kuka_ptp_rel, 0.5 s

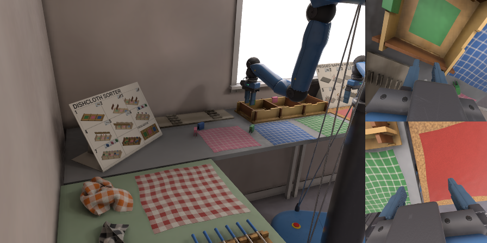R joints -8 7 106 0 -112 -22, 465 -164 112, 0 0 -100, 50 -86 0, 93. L joints 38 2 110 0 -112 -87, 364 438 104, 1 0 -100, -75 -66 0, 30. Torso joints 741. Base. Camera -1259 619 629, 92 12 -38, 13 -99 0

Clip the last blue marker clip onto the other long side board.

L: PTP_REL {A1 15.37, A2 2.24, A3 -2.50, A4 -0.01, A5 0.30, A6 -10.73}
